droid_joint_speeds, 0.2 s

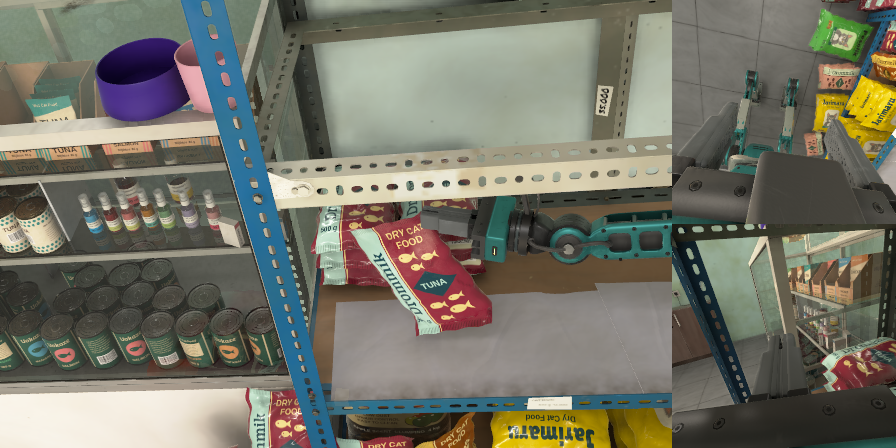R joints 85 116 -95 106 -67 -13 -23, 419 -631 300, 97 -26 4, -26 -97 0, 2. L joints 121 7 -92 79 -60 97 -106, 409 -33 330, 0 0 -100, 0 -100 0, 94. Torso joints 23. Camera 392 251 1105, 14 -73 -67, -99 -7 -14

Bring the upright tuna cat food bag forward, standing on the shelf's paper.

[0.23, 0.15, -0.34, 0.10, -0.44, -0.01, 0.30, 1.00, 0.00, -0.01, 0.00, -0.01, 0.00, 0.00, 0.00, 0.00, 0.000]
